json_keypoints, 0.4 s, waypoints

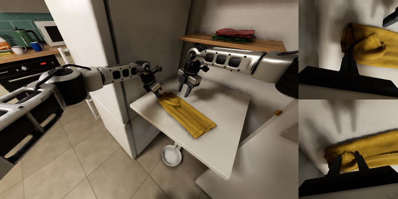R 580 -172 938, 7 4 -100, -84 -54 -8, 41. L 604 -35 895, 19 -39 -90, -85 -52 5, 3. Base. Camera 125 3 1266, 76 2 -65, 3 -100 0
{"right": {"points": [571.6, -177.2, 1057.2, 605.4, -155.3, 940.1, 553.9, -188.4, 935.1]}, "left": {"points": [582.2, 12.5, 1002.6, 594.8, -40.5, 895.2, 614.0, -28.9, 894.0]}, "base": [0.0, 0.0, 0.000]}

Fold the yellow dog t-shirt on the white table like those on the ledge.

{"right": {"points": [579.8, -172.2, 1055.7, 614.8, -150.5, 938.9, 563.1, -183.2, 933.4]}, "left": {"points": [582.0, 12.4, 1002.5, 593.8, -41.2, 895.1, 614.5, -28.7, 893.8]}, "base": [0.1, 0.0, 0.000]}
